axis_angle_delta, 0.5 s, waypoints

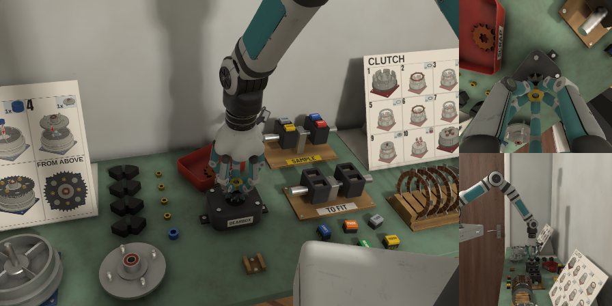R 509 316 104, 0 0 -100, -99 -16 0, 23, tips 0 -19 145, 19 -6 146, 12 16 146, -11 16 145, -18 -6 145. Base. Camera -124 272 664, 79 8 -61, 13 -99 4

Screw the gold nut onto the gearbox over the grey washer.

position: -0.1 0.0 -0.1; rotation: 0.00 0.00 -1.00 56.6; gripper: 0.8; thumb: 0.0 1.5 -0.9; index: -2.2 0.8 -1.4; middle: -1.1 -2.0 -1.3; ring: 1.2 -1.8 -1.2; little: 1.9 0.7 -1.2
base: 0.0 0.0 0.0
